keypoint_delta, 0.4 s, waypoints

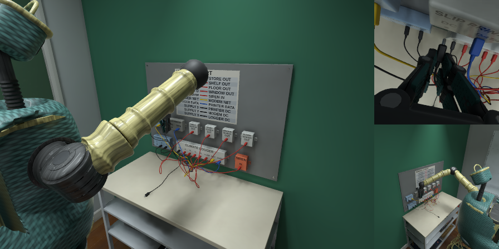R -146 486 1284, 11 98 17, 84 0 -53, 12. Camera 766, -1 34 94, 100 2 0

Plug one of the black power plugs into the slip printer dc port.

R509499517511500494491500507
